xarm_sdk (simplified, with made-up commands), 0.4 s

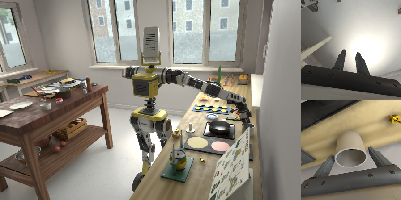R 184 -713 60, 0 -35 -94, 100 1 0, 95. L 450 221 127, 0 0 -100, 52 86 0, 28. Base. Camera -1309 -846 807, 79 51 -35, 52 -85 -6
right.set_servo_cartesian([184.0, -713.4, 60.0, 179.9, 20.2, 90.6])
right.set_gripper_position(736)
left.set_servo_cartesian([450.1, 221.3, 126.9, -180.0, 0.3, 148.8])
left.set_gripper_position(215)
base.move(0.0, 0.0, 0.0)

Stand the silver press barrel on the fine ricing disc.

right.set_servo_cartesian([183.5, -715.1, 56.0, 179.9, 20.3, 90.6])
left.set_servo_cartesian([450.3, 221.2, 126.8, -180.0, 0.3, 148.8])
base.move(-0.1, 0.0, 0.0)
